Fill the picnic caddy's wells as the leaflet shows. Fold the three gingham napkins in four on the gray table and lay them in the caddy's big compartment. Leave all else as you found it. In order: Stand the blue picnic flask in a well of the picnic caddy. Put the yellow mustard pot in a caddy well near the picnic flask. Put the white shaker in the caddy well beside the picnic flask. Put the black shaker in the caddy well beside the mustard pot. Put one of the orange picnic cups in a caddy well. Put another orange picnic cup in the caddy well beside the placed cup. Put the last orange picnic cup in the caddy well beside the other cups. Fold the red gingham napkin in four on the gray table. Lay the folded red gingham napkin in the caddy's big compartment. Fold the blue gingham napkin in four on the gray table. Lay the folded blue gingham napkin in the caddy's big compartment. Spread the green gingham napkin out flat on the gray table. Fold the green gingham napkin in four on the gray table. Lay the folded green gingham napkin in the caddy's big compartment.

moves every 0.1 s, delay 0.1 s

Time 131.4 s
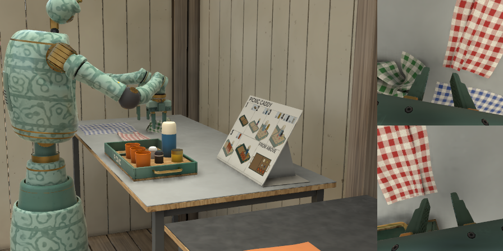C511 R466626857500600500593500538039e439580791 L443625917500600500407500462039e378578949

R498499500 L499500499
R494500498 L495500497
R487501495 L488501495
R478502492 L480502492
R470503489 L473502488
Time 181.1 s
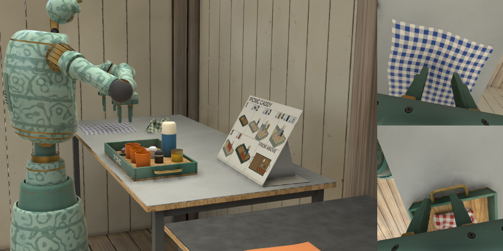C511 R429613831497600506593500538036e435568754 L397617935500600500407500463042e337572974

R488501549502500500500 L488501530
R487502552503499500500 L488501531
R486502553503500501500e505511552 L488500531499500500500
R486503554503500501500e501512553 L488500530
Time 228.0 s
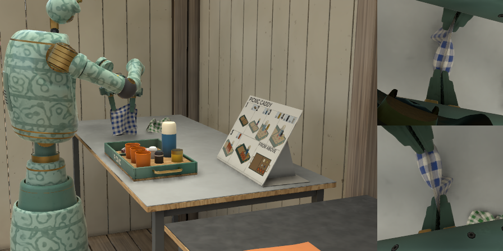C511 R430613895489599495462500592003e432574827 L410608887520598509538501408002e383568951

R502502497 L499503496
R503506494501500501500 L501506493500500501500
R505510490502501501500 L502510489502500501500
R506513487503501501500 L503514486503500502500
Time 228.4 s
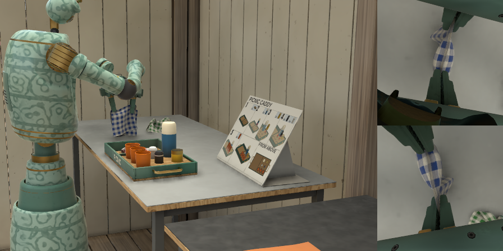C511 R430615893488599496462499592003e432576826 L410610885519598509538501408002e383569950

R507514485504501501500 L504517484503499502500e509511480
R507515484504500502500 L505517483503499502500
R507516484505500502500 L505517482504499502500e513503476
R507515484506501502500 L505517481505499503500e517495474
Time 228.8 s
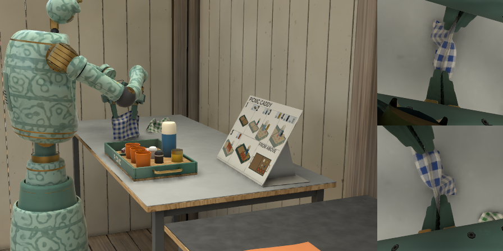C511 R433621887486599502463493593003e432583818 L413617879517597515539507408002e387572942

R507515484507501503500 L505518480507498504500
R508516484508501504500 L506519480508498504500
R508516484509502504500 L506519480508498504500
R507515485510502503500e485521476 L505518480508498504500
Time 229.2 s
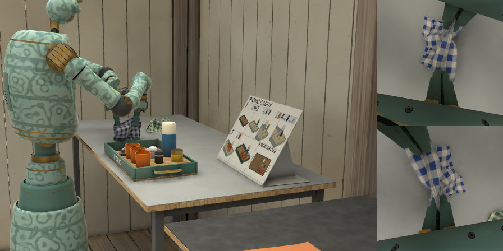C511 R436628880481597513465481592003e429591807 L416625871512596526541519411002e395571929

R506514485510501503500e484519477 L505517481508498504500e509499463
R507513485509501503500e485516478 L505517481508498504500e509495463
R507513486509502503500 L505516482508498504500
R506512486509502503500 L504516483508498504500
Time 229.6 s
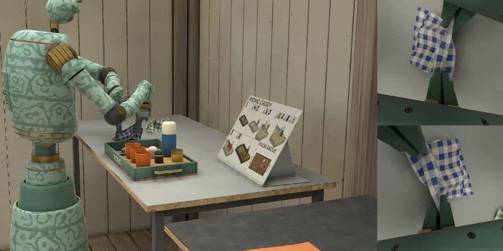C511 R438634874477594526468467589003e422599797 L419632864506592539542533416002e399570914

R506510487507501503500 L503513485506499503500
R505509490505500502500 L502511487504499502500
R504507493 L501509490
R503505495 L500507492
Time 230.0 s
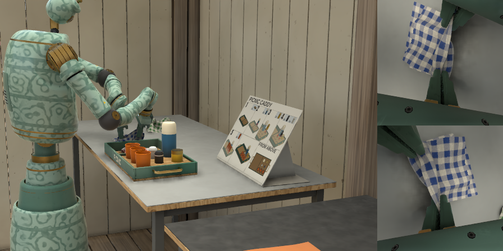C511 R440638869474590534470458586003e418603790 L421637858502588547543542420002e399571900

R503504496 L500505494
R503503496 L500504495
hold
L498501498
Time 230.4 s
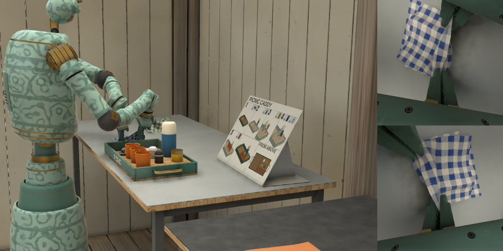C511 R441640867474590535470458586003e417603789 L422639856502588547543542420002e398573897

hold
hold
R501499499 L499500497499500500500
R502499497499500500525 L499500495498500500526
R503498496497500499500 L499499494497501500500
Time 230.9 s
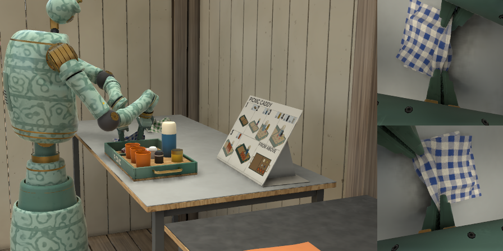C511 R441640867474590534470459586003e417603788 L423639856502589546543541419002e398573897

R503498494496500499519 L501498494496501499523
R503497489494499498500 L503497493494501498500
R505496484492499497500 L504497490492502497500
R507495482490499496500 L504495489490503496500
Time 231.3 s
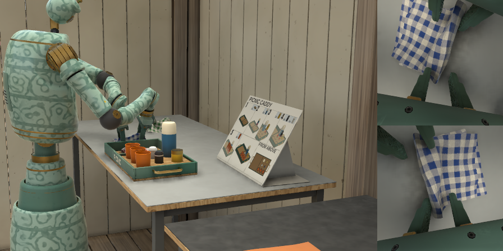C511 R443639863476593528468466588033e420602787 L423638853505592540542534416033e398573898

R506494484488499495500 L504493490488502495500
R504490490488498495500 L502490494488502495500e497506521
R501486496488498496503 L501487498488503495503e497505523
R499483499488498496500 L500483499489503496500e498502524
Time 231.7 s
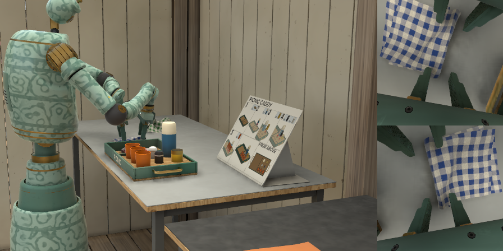C511 R445635858483598511464483592033e425597786 L425634849513596523541516410033e397575904

R499482501489499496500 L499482500490502496500
R500485501492499497500 L499485501492501497500
R499488500495499498500 L500489501495501498500
R499494500497499499500 L500494500497501499500
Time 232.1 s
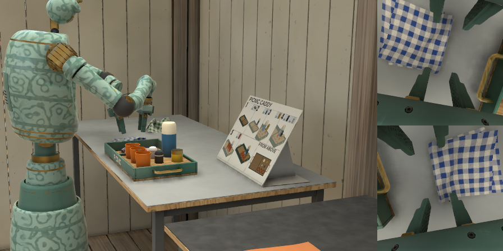C511 R445629858488599497462498593036e433589791 L425628849518598509538502408036e396576914

hold
hold
hold
R499499499500502500500 L498500502500501500500
R499499499500503500500e498502500 L497500504500503499503
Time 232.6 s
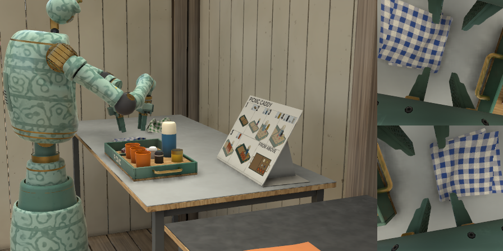C511 R445628858489599495462500592036e434587792 L425627849519598508538500407036e396576915

R499499499500505500500 L496500507501506499500
R499500500500507500504 L494500510501509499500
R499500499500509500500 L493500513500512499500
R498500498500511500505 L492500515500513499504
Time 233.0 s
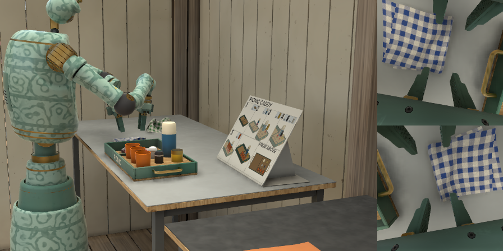C511 R445628858489599496469500595038e434587791 L423627852521598507530500405039e395576919

R498500498500513500500 L491499516500514499500
R497500498500513500500 L491499517500516499500
R497500498500514500500 L491500517500517499500
R498499499500514500503 L492500516500517499503
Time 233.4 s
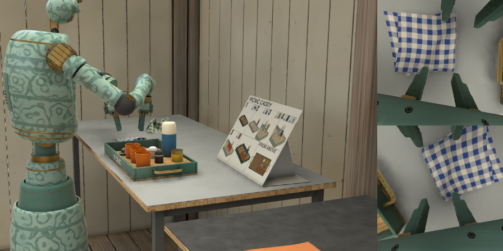C511 R444628857488599498486500599043e434587789 L419627859523597502509500400043e391578929

R498499499500514500500 L493500514500516499500e487506519
R497500499500514500500 L494500512500515499500
R496500498500514500500 L495500509500515498500
R496500498500514500500e497502495 L496500507500514498500
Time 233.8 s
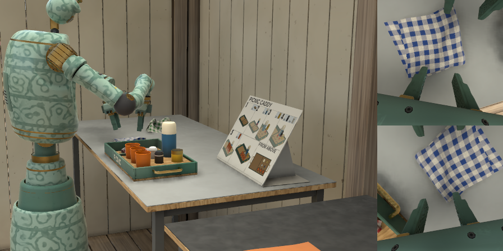C511 R443628856488599501507500600046e435587787 L416627865525597496484500401046e386580938

R494500499500514501500e497503496 L497501506500514499500
R492501499500515501500 L498501506500515499500
R491501499500517500500 L498501505499516499500
R489501498500518500500 L498501505499517499500
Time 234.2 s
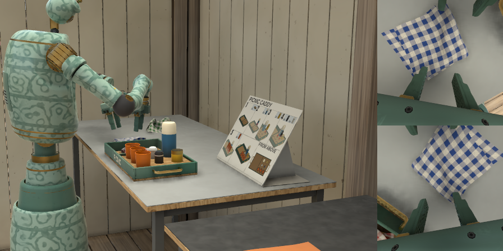C511 R441628856488599503529500596046e434587785 L415627868525596490463500407046e381580943

R487502498500518500500 L498502505499517499500
R486503498501519501500 L498502505499518498500
R487503498501519501500 L498502505499518498500
R486502498500519500500e495505493 L498502505499517499500
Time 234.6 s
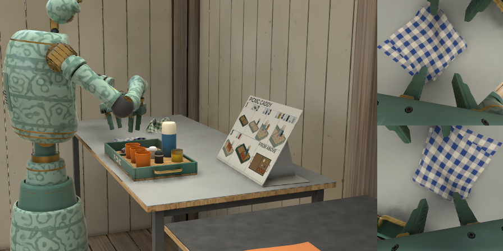C511 R436629855489599507554500584046e433588781 L414628870524596482440500420046e377581948

R485502498500519500500e494505495 L498502504499517499500
R486503498500518501500 L499503504498517499500
R486503498500517501500 L499503503498515499500
R487503498500516500500 L499503504499514499500
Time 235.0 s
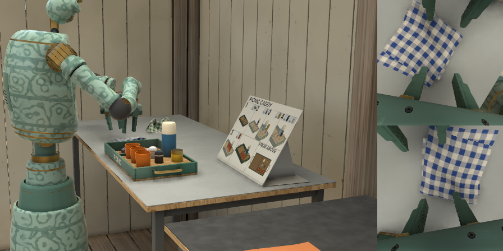C511 R430630854491599510575500566046e431590778 L414629872520595475422500437046e373580952

R488502498500515500500 L499502503499513499500
R489502498500513501500 L499501503499512499500
R491501499501511501500 L499501502499510500500
R492501499501509500500 L499501502499508500500
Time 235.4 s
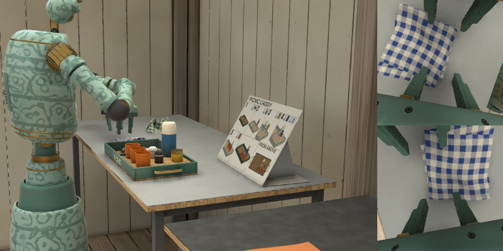C511 R425631853494599512588500548046e429591776 L413630874516594470411500454046e371580954

R494501499500506500500 L499501501500505500500
R496500499500504500500 L499501500500503500500
L500500500
hold
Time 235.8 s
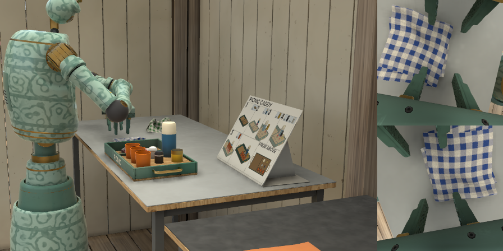C511 R422632853495599513592500538046e428592775 L413631874513594468408500462046e371580955

R500500500
hold
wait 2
R499503500 L500503499
R499508500 L500508499
